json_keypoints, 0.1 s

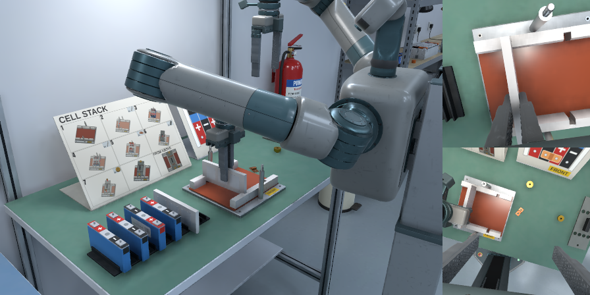R 431 -101 1228, 0 0 -100, 0 -100 0, 128. L 445 107 925, -4 0 -100, -16 -99 0, 12. Base. Camera -142 1063 1510, 49 -77 -40, -84 -54 1
{"right": {"points": [430.8, -101.2, 1347.6, 430.5, -27.2, 1227.6, 430.6, -175.2, 1227.6]}, "left": {"points": [449.5, 106.4, 1045.0, 442.5, 91.4, 925.1, 447.5, 122.6, 925.1]}, "base": [0.0, 0.0, 0.000]}

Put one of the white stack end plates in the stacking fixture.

{"right": {"points": [431.2, -101.3, 1347.4, 430.8, -27.3, 1227.4, 430.9, -175.3, 1227.4]}, "left": {"points": [443.1, 107.4, 1033.3, 441.2, 97.5, 913.3, 444.4, 117.3, 913.3]}, "base": [0.0, 0.1, 0.000]}
